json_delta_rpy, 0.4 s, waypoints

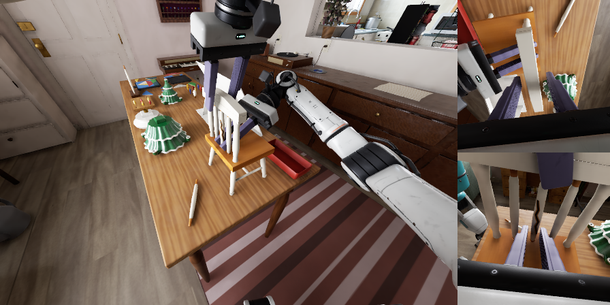R 512 -42 156, -35 79 -50, 92 40 0, 23. L 516 -42 283, 31 14 -94, -40 92 0, 50. Base. Head -8 42. Camera 153 -12 442, 74 -10 -67, -14 -99 0

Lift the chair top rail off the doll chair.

{"right": {"position": {"x": -0.1, "y": 0.0, "z": -7.8}, "rotation": {"roll": -0.1, "pitch": 0.0, "yaw": 0.0}, "grip": 0.17}, "left": {"position": {"x": 3.3, "y": 0.9, "z": -10.9}}}
